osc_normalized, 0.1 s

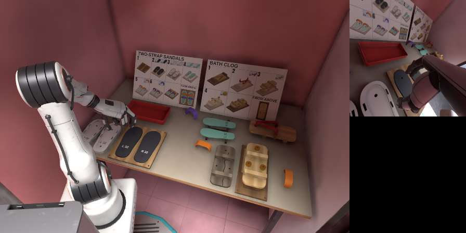R 476 -7 96, -2 -1 -100, 19 -98 0, 88, tips 22 12 177, 34 122 178, 9 122 178, -14 57 94, -31 56 84. Base. Camera -343 -293 902, 73 0 -68, -3 -100 -4

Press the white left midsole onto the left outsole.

[0.005, 0.029, 0.016, -0.003, -0.003, 0.120, -0.30, 0.000, 0.000, 0.000, 0.000, 0.000, 0.000, 0.000, 0.000, 0.000, 0.000, 0.000, 0.000, 0.000, 0.000, 0.000, 0.000, 0.000, 0.000]
